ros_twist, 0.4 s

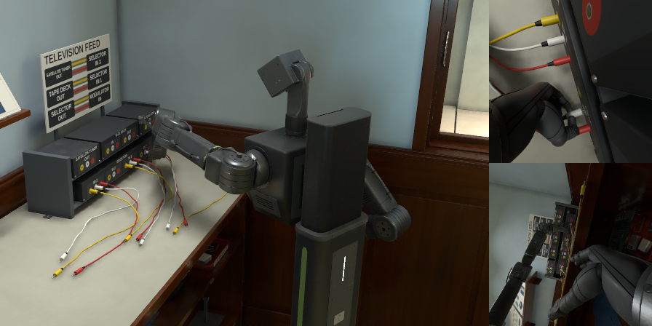R 244 -117 -5, 2 86 50, 98 8 -18, 81, tips 13 -11 103, 18 89 104, 4 90 105, -10 90 102, -23 87 86. L 737 32 46, 77 -39 -51, 34 -42 84, 0, tips 13 -29 90, 16 -46 92, 5 -38 53, -9 -36 47, -19 -35 43. Base. Camera -1156 1343 892, 68 -64 -36, -68 -73 3

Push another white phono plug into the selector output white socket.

right_twist: {linear: {x: 0.000, y: 0.000, z: 0.000}, angular: {x: 0.00, y: 0.00, z: 0.00}}
right_gripper: {position: 0.081}
right_thumb: {thumb_x: 0.000, thumb_y: 0.000, thumb_z: 0.000}
right_index: {index_x: 0.000, index_y: 0.000, index_z: 0.000}
right_middle: {middle_x: 0.000, middle_y: 0.000, middle_z: 0.000}
right_ring: {ring_x: 0.000, ring_y: 0.000, ring_z: 0.000}
right_little: {little_x: 0.000, little_y: 0.000, little_z: 0.000}
left_twist: {linear: {x: -0.001, y: -0.001, z: 0.000}, angular: {x: 0.00, y: 0.00, z: 0.00}}
left_gripper: {position: 0.008}
left_thumb: {thumb_x: -0.008, thumb_y: 0.061, thumb_z: 0.030}
left_index: {index_x: -0.013, index_y: -0.068, index_z: 0.030}
left_middle: {middle_x: 0.000, middle_y: 0.003, middle_z: 0.022}
left_ring: {ring_x: 0.000, ring_y: 0.005, ring_z: 0.016}
left_little: {little_x: 0.002, little_y: 0.005, little_z: 0.015}
cmd_vel: {linear: {x: 0.000, y: 0.000}, angular: {z: 0.000}}
